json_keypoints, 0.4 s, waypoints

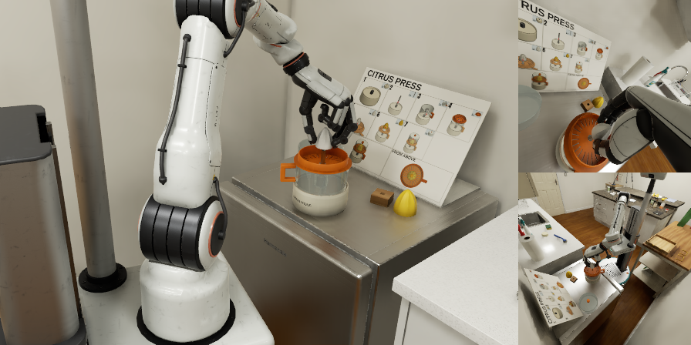R 525 365 192, 0 0 -100, 86 -51 0, 33, tips 21 37 176, 34 90 178, 9 92 178, -15 61 79, -31 60 72. Base. Camera -122 -727 706, 35 83 -44, 92 -38 2
{"arm": {"points": [524.8, 364.4, 312.2, 502.1, 378.2, 192.2, 547.7, 351.2, 192.2], "thumb": [21.2, 36.8, 176.4], "index": [33.7, 90.5, 178.0], "middle": [9.0, 91.8, 177.9], "ring": [-14.7, 61.0, 79.3], "little": [-31.3, 59.8, 72.0]}, "base": [0.0, 0.0, 0.000]}

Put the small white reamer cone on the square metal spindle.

{"arm": {"points": [524.2, 366.7, 307.0, 507.4, 376.5, 187.0, 540.9, 356.5, 187.0], "thumb": [22.2, 52.6, 172.5], "index": [32.4, 83.9, 176.7], "middle": [8.7, 85.0, 175.8], "ring": [-15.1, 61.5, 79.0], "little": [-30.6, 59.7, 71.9]}, "base": [-0.1, -0.2, 0.000]}
